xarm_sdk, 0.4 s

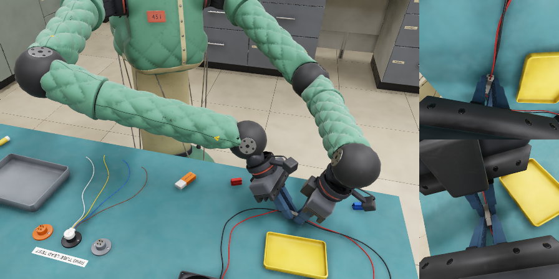R 956 104 868, 45 40 -80, 66 -75 0, 13. L 979 124 866, -27 -23 -94, 66 -75 0, 13. Camera 1411 -251 1495, -76 25 -61, 31 95 1
right.set_servo_cartesian([956.3, 103.5, 867.5, -179.9, -36.9, 41.2])
right.set_gripper_position(98)
left.set_servo_cartesian([979.1, 123.7, 866.4, -180.0, 20.8, 41.3])
left.set_gripper_position(101)

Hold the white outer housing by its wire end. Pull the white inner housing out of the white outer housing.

right.set_servo_cartesian([944.7, 93.5, 867.2, -179.9, -36.3, 41.1])
right.set_gripper_position(0)
left.set_servo_cartesian([982.4, 127.8, 866.2, -180.0, 19.9, 41.5])
left.set_gripper_position(0)
